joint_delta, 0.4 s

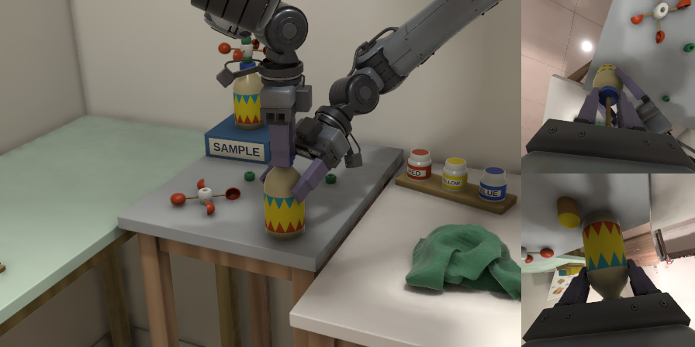R joints -11 11 -8 67 -53 -5 -26, 308 -76 87, 30 78 -55, -93 37 0, 65. L joints 29 -1 -70 66 -67 -61 -35, 307 -76 144, 0 0 -100, 22 -97 0, 34. Torso joints 757. Base. Camera -145 859 571, 43 -81 -40, -89 -45 -4

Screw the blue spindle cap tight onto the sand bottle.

R507503496493492502496490 L604497339499495640133467
